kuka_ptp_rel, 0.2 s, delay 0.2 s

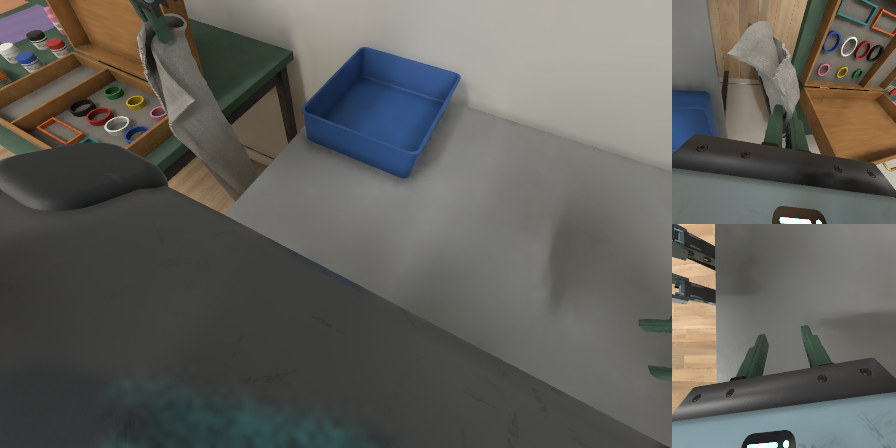R joints 115 82 -93 118 115 -73 -68, 389 -316 140, -8 49 -87, 99 17 0, 47. L joints 150 79 -105 108 -102 104 22, 459 518 292, 22 34 -92, 0 94 35, 6. Torso joints 414. Base. Head 29 60. Camera 171 32 503, 43 24 -87, 48 -88 0

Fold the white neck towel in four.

R: PTP_REL {A1 0.05, A2 0.36, A3 0.04, A4 0.38, A5 -0.02, A6 0.02, A7 0.02}
L: PTP_REL {A1 0.21, A2 0.28, A3 0.12, A4 0.44, A5 0.03, A6 0.26, A7 0.11}
L: GRIP(7.1)
